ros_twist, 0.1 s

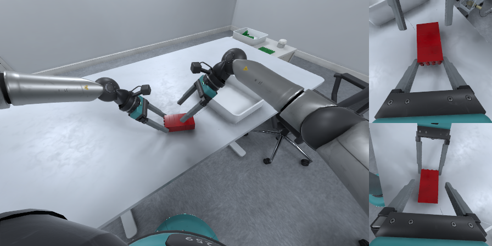R 439 100 89, -23 62 -75, 94 34 0, 80. L 412 164 32, 22 -61 -76, -94 -34 1, 63. Camera 85 16 454, 62 13 -77, 21 -98 0

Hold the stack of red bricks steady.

right_twist: {linear: {x: 0.000, y: -0.001, z: -0.008}, angular: {x: 0.00, y: 0.00, z: 0.00}}
right_gripper: {position: 0.080}
left_twist: {linear: {x: -0.003, y: -0.002, z: 0.002}, angular: {x: 0.00, y: 0.00, z: 0.00}}
left_gripper: {position: 0.052}
